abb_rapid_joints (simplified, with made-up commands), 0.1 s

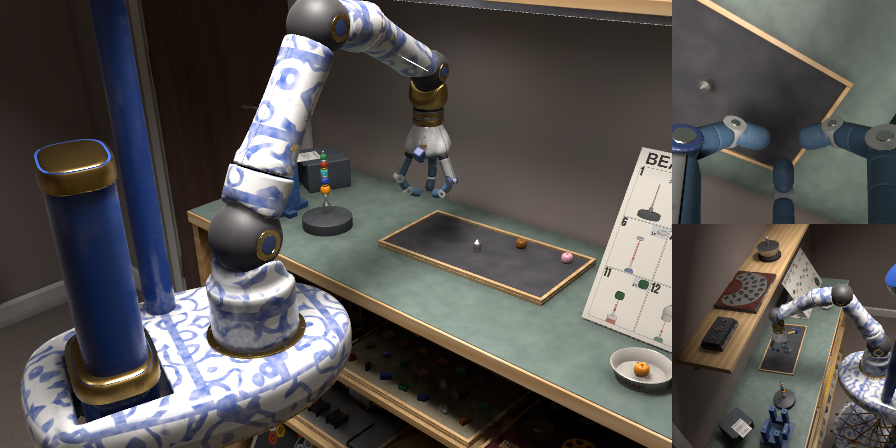R joints -22 27 2 93 -1 60 -84, 502 191 113, -1 0 -100, -31 95 0, 26, tips 0 -21 132, 18 11 132, -18 10 132. Torso joints 553. Base. Camera -231 -987 694, 37 83 -42, 90 -43 -5
MoveAbsJ [-21.5,27.1,2.3,93.2,-0.8,60.3,-83.8], v10, fine, tool0;
g_MoveTo 26.2;
Set_thumb [0.0,-21.2,132.2];
Set_index [18.3,10.6,132.2];
Set_middle [-18.5,10.1,132.4];
Set_torso [552.7];
Set_base [0.0,0.0,0.0];

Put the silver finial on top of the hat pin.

MoveAbsJ [-15.9,30.2,2.7,91.7,-1.7,58.3,-94.1], v300, fine, tool0;
g_MoveTo 26.5;
Set_thumb [0.0,-20.7,131.7];
Set_index [18.2,10.5,132.0];
Set_middle [-19.4,10.3,132.3];
